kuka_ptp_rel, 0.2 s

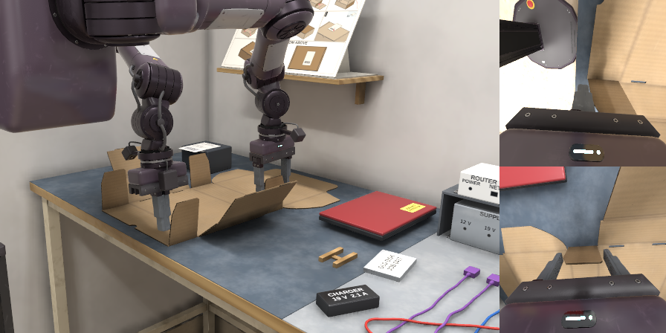R joints 93 7 -124 64 -60 14 64, 581 -67 869, 5 0 -100, -100 5 -5, 78. L joints 84 6 -114 115 -62 -17 102, 266 -45 853, 0 -13 -99, 100 -6 0, 0. Torso joints 770. Base. Camera -324 -821 1239, 71 65 -26, 68 -73 2

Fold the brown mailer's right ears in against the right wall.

R: PTP_REL {A1 0.00, A2 0.00, A3 0.12, A4 0.28, A5 -0.06, A6 -0.19, A7 0.22}
L: PTP_REL {A1 -0.03, A2 0.31, A3 -0.14, A4 0.16, A5 0.13, A6 -0.13, A7 -0.20}
